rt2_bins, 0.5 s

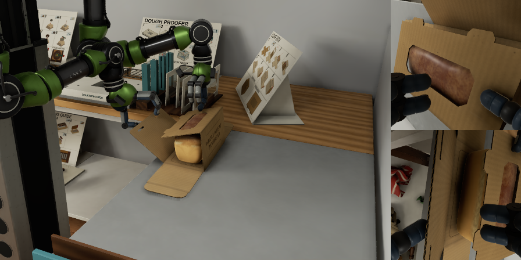R 277 149 90, 71 28 -65, 61 23 76, 46, tips 0 -33 130, 12 31 130, -12 31 131. L 392 233 122, 12 -64 -76, -2 77 -64, 46, tips 0 32 130, 12 -31 131, -12 -31 130. Base. Camera 797 -861 548, -32 86 -40, 93 36 2

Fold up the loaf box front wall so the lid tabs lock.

0 136 128 136 128 128 128 163 128 128 128 128 128 128 128 128 128 135 128 135 128 128 128 159 128 128 128 128 128 128 128 128 128 128 128 128
